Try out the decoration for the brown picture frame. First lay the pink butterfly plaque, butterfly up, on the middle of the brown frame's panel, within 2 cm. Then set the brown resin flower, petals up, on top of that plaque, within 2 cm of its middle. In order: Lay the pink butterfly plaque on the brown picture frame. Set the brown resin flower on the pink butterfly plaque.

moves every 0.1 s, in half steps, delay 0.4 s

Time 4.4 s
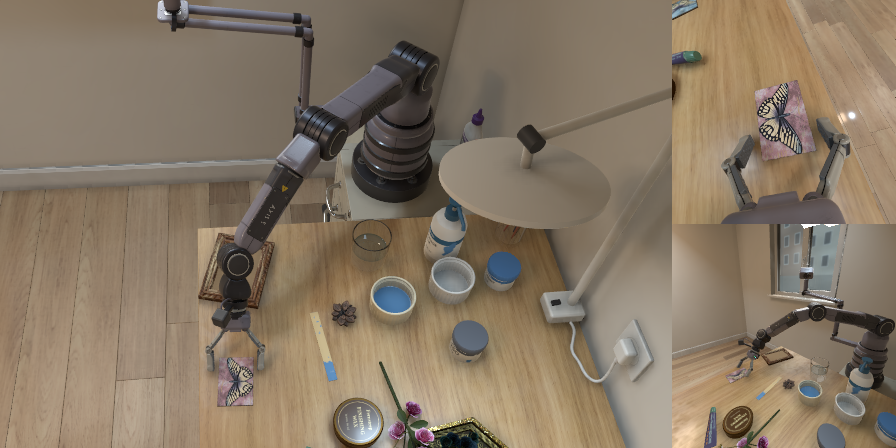C551 R478803410505574433400500493078

R500500500500500500460
R500500500500500500460
R500502500500500500460
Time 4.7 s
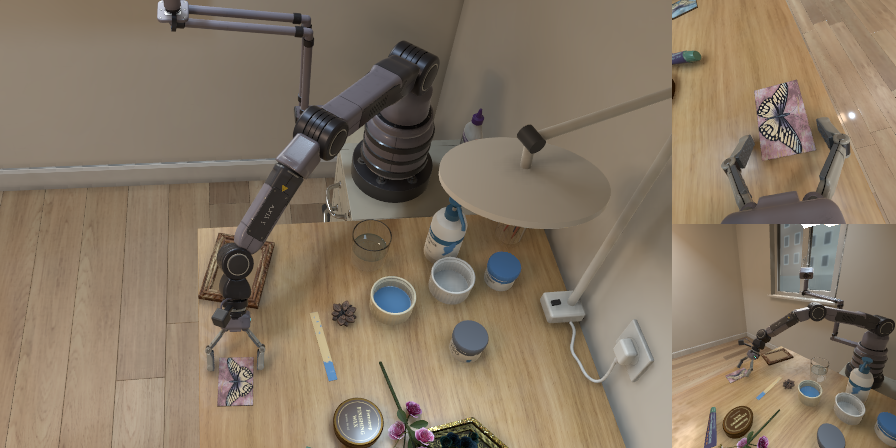C551 R478803410505574433400500493078

R500502500500500500490
R500490500500500500490
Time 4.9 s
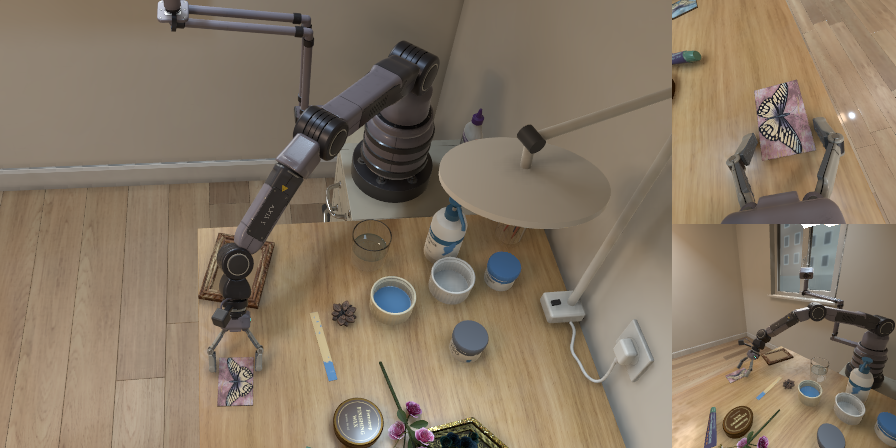C551 R478803410505574433400500493067

R500468503500500500490
R498450515500502497500
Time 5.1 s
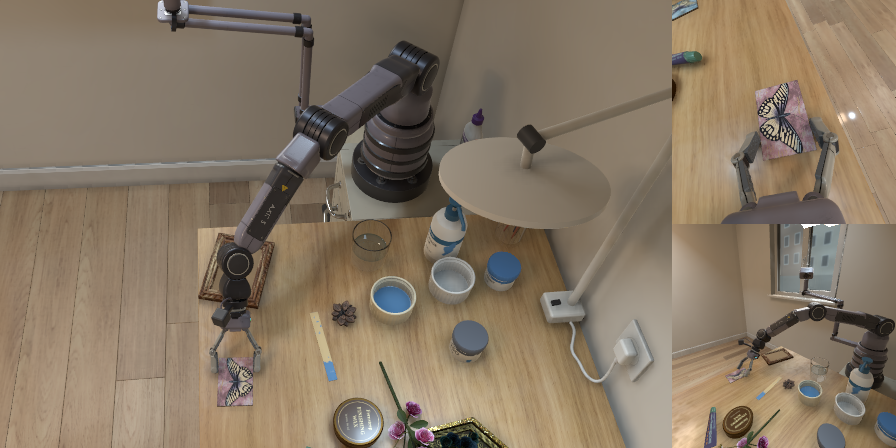C551 R478802410505574433400500493064

R496446541500502494500
R493458568500502494500
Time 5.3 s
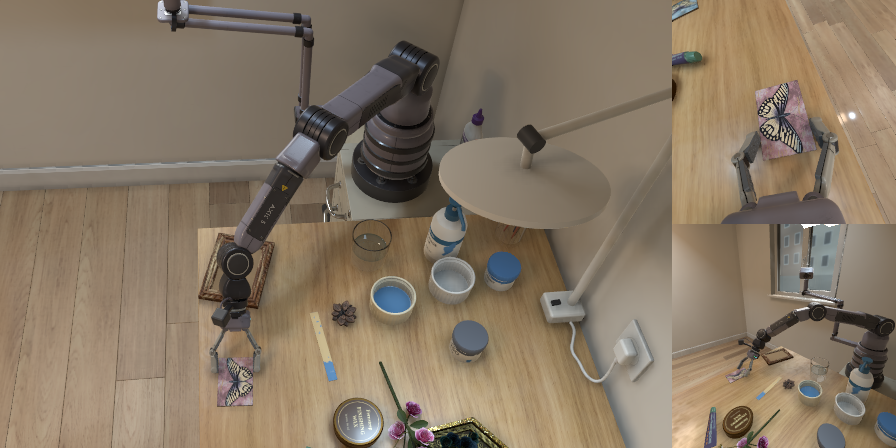C551 R478802410505574433400500493063

R490476589500502494500
R488492598500504494500
